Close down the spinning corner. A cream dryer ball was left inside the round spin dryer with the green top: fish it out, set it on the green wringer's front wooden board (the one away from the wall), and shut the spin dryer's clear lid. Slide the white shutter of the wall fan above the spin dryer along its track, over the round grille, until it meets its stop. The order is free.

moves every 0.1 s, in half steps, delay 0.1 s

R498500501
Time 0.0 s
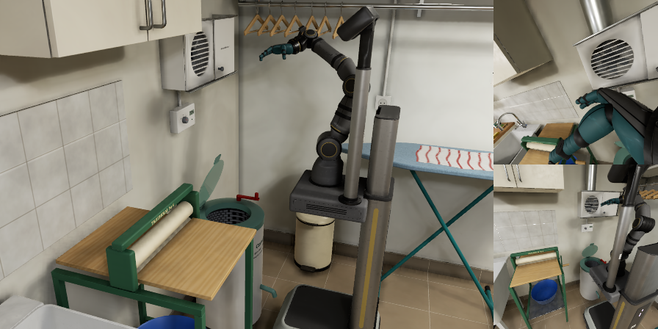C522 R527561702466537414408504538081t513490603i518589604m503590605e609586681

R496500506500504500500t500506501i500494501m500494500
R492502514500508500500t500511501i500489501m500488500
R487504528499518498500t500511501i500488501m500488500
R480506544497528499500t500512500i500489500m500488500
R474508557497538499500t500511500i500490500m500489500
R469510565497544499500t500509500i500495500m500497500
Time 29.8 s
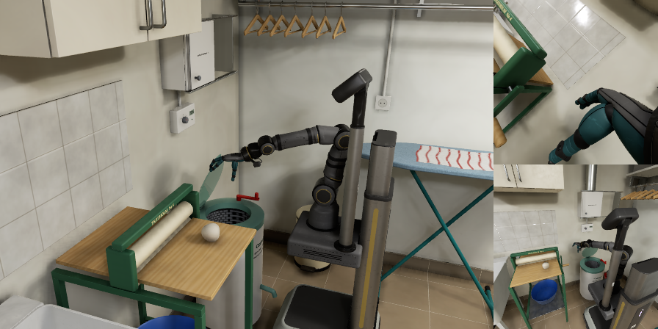C522 R475673668456590502411456505081t513490603i518587605m503589605e597636673

R463502651500536500500
R464502648502536499500
R464502648502536499500
R468504647500536500500
R472512645500532500500
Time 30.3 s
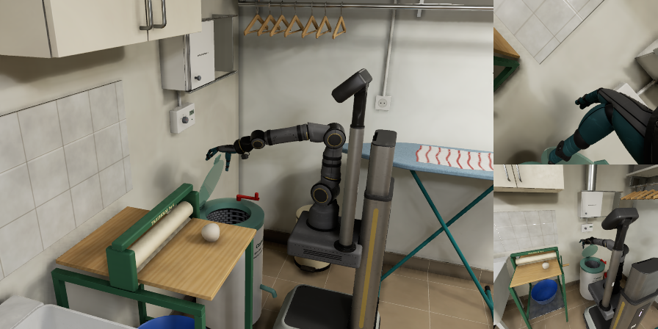C522 R468674698458590513414456527081t513490603i518587605m503589605e588635675

R482526639500526500500
R491540634500520500500
R501552626500514500500
R505560622500510500500
R510564616500508500500
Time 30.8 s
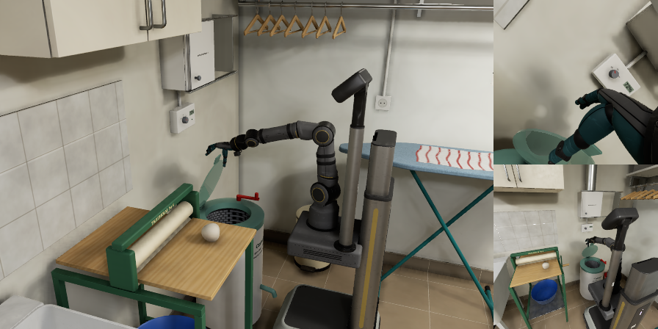C522 R466682724461590518419457539081t513490603i518587605m503589605e579635683

R511562609
R511550590500506500500
R507536568
R504520539
hold
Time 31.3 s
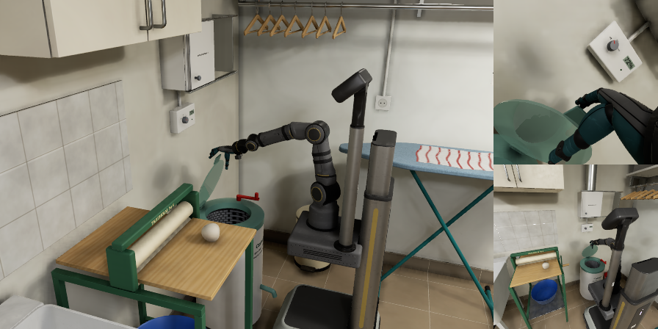C522 R468691741461590520420457542081t513490603i518587605m503589605e575637690

hold
R501500502
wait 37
R511502496500502496500
R527508488500506489500
R552516474501512480500
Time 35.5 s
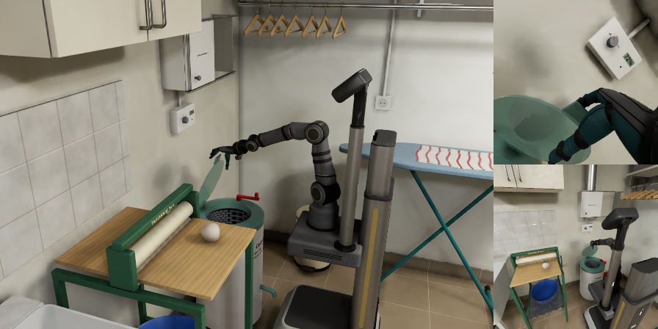C522 R468692742462590520420457542081t513490603i518587605m503589605e575637690

R571524462498518473500
R586536457497522465500
R590546455496524461500
R588558456498526460500i500502499
R584568456496526461500
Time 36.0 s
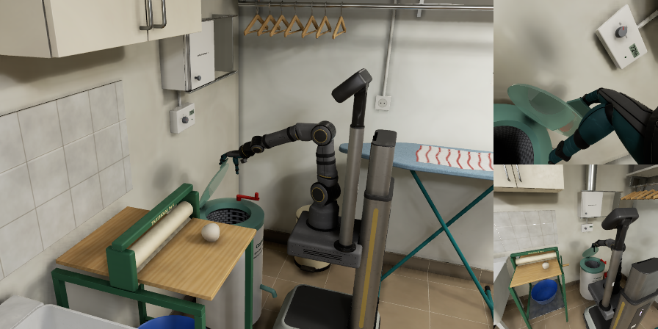C522 R484698734484596522419474553081t513490603i518588605m503589605e582635680

R575578456497528465500
R570586459496528467500
R561594462495530470500
R553602465496530472500i500503499
R542608469495530474500
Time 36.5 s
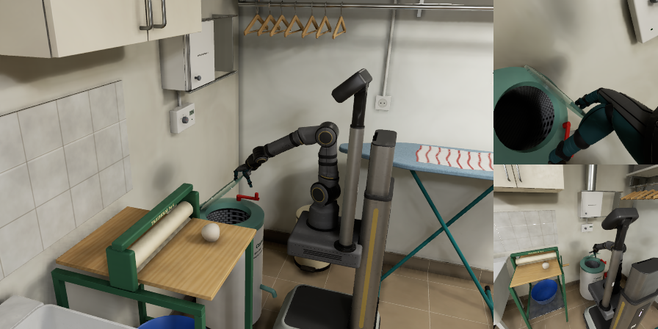C522 R499715725510597520427494568081t513490603i518586605m503590605e582635679

R532612471495530476500
R523614476495532481500
R514614480496532482500
R505606485496530484500
R498594490497526486500e414544560
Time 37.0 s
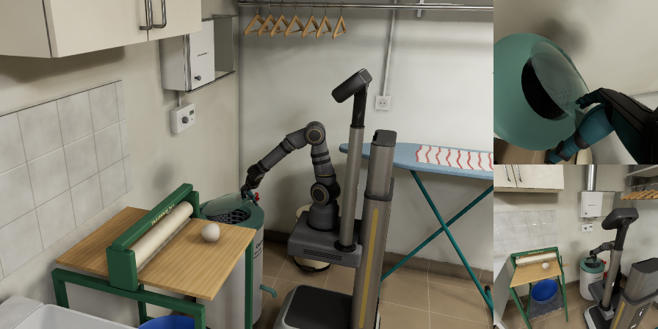C522 R506737720528595513443506582081t513490603i518589604m503590605e566639691

R495580493496522491500e427544551
R494568496497518493500
R495552498498512494500
R495536498499508496500
R496520500
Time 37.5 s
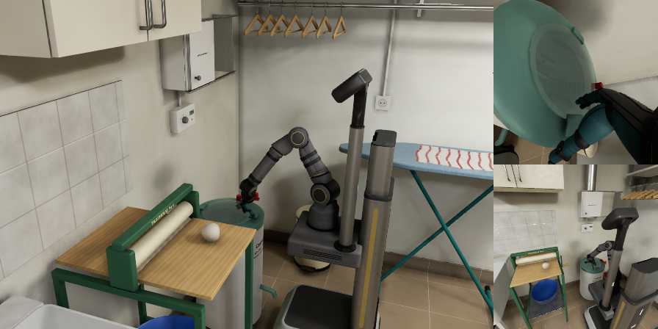C522 R505752718536593506456511589081t513490603i518589604m503590605e554647699

hold
R501506502
Ri502501500
Ri503501500
hold
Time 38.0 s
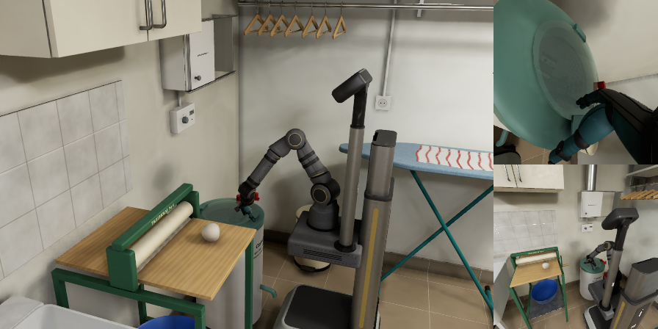C522 R505753718536593507457510590081t513490603i516589604m503590605e554647699

R501498502
R499482503i504501500
R497456503
R493420505
R491394504i499500500
R491380504
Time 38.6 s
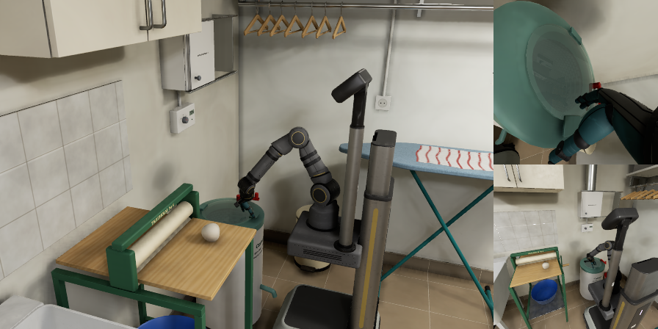C522 R504743719536593506457511590081t513490603i520590604m503589605e559643697

R491388504
R493410503
R494440502
hold
hold
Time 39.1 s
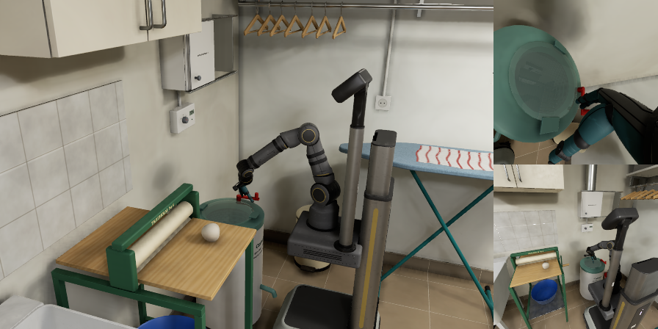C522 R502726719536593506457511589081t513490603i518590604m503589605e567639691

hold
hold
hold
hold
hold
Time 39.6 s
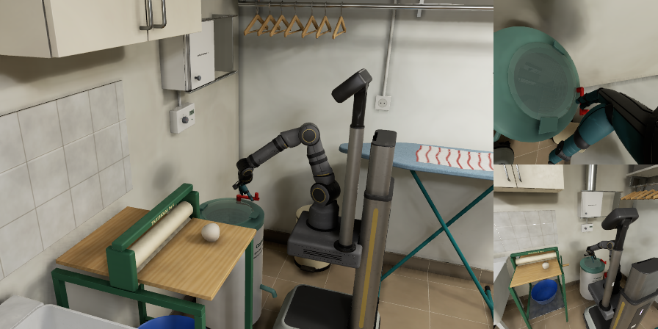C522 R502726719537593506457511589081t513490603i518590604m503589605e567639691

hold
hold
hold
hold
hold
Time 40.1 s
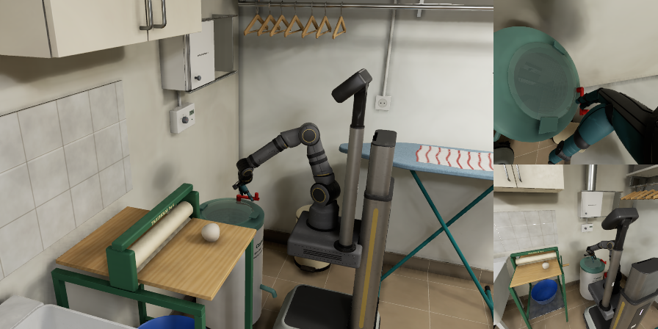C522 R502726719537593506457511589081t513490603i518590604m503589605e567639691

done
